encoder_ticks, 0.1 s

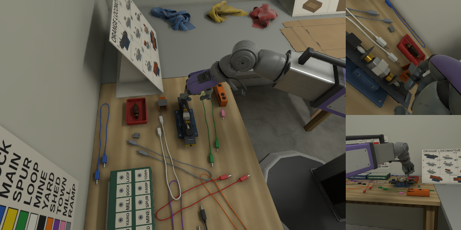R joints 28 98 93 9 -61 -31, 660 -295 71, -1 -17 -99, 100 -4 0, 12, tips 18 26 104, 18 70 105, 6 36 87, -8 31 78, -18 31 69. Torso joints 495. Base. Camera 804 128 625, -8 -55 -83, -99 14 0
2372,3160,93,2154,1356,1692,12,18,26,104,18,70,105,6,36,87,-8,31,78,-18,31,69,495,0,0,2048

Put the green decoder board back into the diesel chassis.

2452,3152,110,2246,1325,1608,12,17,26,104,18,69,105,7,36,87,-8,31,78,-18,32,71,495,0,0,2048
